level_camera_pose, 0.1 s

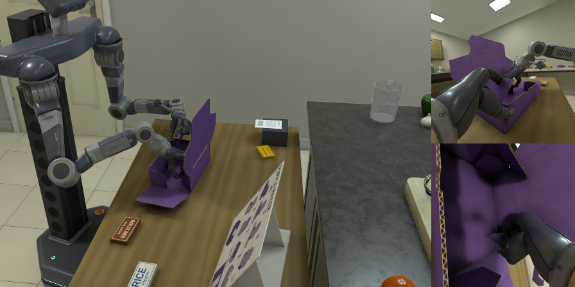R -113 970 1424, 20 92 -34, 88 -2 48, 0, tips 17 37 106, 19 51 107, 6 46 61, -10 43 56, -22 42 51. L -165 917 1633, -19 52 -83, -50 67 54, 70, tips 15 -7 125, 24 -90 126, 6 -94 125, -10 -40 64, -21 -39 58. Base. Camera 1008, 0 50 87, 100 0 0
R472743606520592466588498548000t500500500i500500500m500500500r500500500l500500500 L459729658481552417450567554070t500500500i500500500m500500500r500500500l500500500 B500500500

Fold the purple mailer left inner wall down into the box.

R471746606518593467588500547000t504522485i505481484m500499502l500499501 L459729657482555419454568557058t500491500i499504500m500506500r500500498l501500499
